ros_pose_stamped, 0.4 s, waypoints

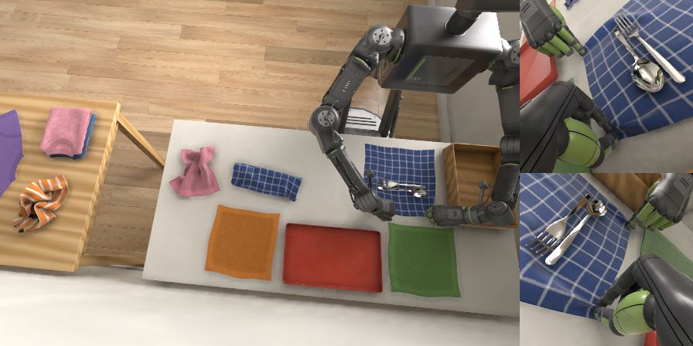R 537 -104 15, 0 0 -100, 0 100 0, 0, tips 15 39 125, 17 52 126, 6 44 68, -9 40 61, -20 39 54. L 538 110 13, 0 0 -100, 1 100 0, 0, tips 16 -41 122, 16 -55 124, 7 -45 63, -10 -43 56, -22 -42 51. Base. Camera 773 -538 1125, -29 -3 -96, -10 99 0
right_pose: {position: {x: 0.5367, y: -0.1036, z: 0.0150}, orientation: {x: -0.001, y: -1.000, z: -0.001, w: 0.002}}
right_gripper: {position: 0.0000}
right_thumb: {thumb_x: 0.0151, thumb_y: 0.0390, thumb_z: 0.1246}
right_index: {index_x: 0.0167, index_y: 0.0519, index_z: 0.1258}
right_middle: {middle_x: 0.0063, middle_y: 0.0436, middle_z: 0.0684}
right_ring: {ring_x: -0.0094, ring_y: 0.0404, ring_z: 0.0607}
right_little: {little_x: -0.0204, little_y: 0.0390, little_z: 0.0545}
left_pose: {position: {x: 0.5382, y: 0.1102, z: 0.0134}, orientation: {x: -0.003, y: -1.000, z: -0.001, w: 0.000}}
left_gripper: {position: 0.0000}
left_thumb: {thumb_x: 0.0162, thumb_y: -0.0407, thumb_z: 0.1216}
left_index: {index_x: 0.0164, index_y: -0.0550, index_z: 0.1237}
left_middle: {middle_x: 0.0067, middle_y: -0.0449, middle_z: 0.0629}
left_ring: {ring_x: -0.0100, ring_y: -0.0433, ring_z: 0.0562}
left_little: {little_x: -0.0223, little_y: -0.0420, little_z: 0.0507}
base: {forward: 0.0000, left: 0.0000, turn_left: 0.000}

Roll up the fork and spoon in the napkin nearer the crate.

right_pose: {position: {x: 0.5346, y: -0.1042, z: 0.0210}, orientation: {x: -0.002, y: -1.000, z: 0.000, w: 0.004}}
right_thumb: {thumb_x: 0.0190, thumb_y: 0.0729, thumb_z: 0.1076}
right_index: {index_x: 0.0234, index_y: 0.0181, index_z: 0.1070}
right_middle: {middle_x: 0.0064, middle_y: 0.0436, middle_z: 0.0635}
right_ring: {ring_x: -0.0096, ring_y: 0.0414, ring_z: 0.0573}
right_little: {little_x: -0.0209, little_y: 0.0402, little_z: 0.0516}
left_pose: {position: {x: 0.5356, y: 0.1100, z: 0.0185}, orientation: {x: -0.003, y: -1.000, z: -0.004, w: 0.002}}
left_thumb: {thumb_x: 0.0182, thumb_y: -0.0655, thumb_z: 0.1102}
left_index: {index_x: 0.0214, index_y: -0.0301, index_z: 0.1107}
left_middle: {middle_x: 0.0066, middle_y: -0.0446, middle_z: 0.0633}
left_ring: {ring_x: -0.0101, ring_y: -0.0431, ring_z: 0.0563}
left_little: {little_x: -0.0221, little_y: -0.0420, little_z: 0.0505}
base: {forward: 0.0000, left: -0.0002, turn_left: 0.000}
